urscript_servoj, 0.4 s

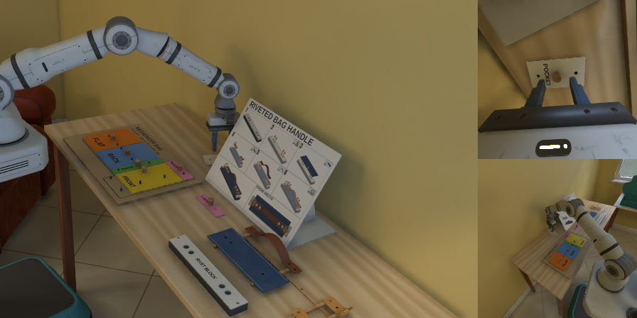R joints 31 61 61 0 58 86, 666 -358 49, 0 0 -100, -89 45 0, 44. Torso joints 501. Camera -551 -1620 955, 63 61 -47, 73 -68 9
servoj([0.5340, 1.0619, 1.0566, 0.0009, 1.0208, 1.5049])
rq_move(152)
set_torso([0.501])

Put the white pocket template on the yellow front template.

servoj([0.5391, 1.0759, 1.0486, 0.0021, 1.0132, 1.4983])
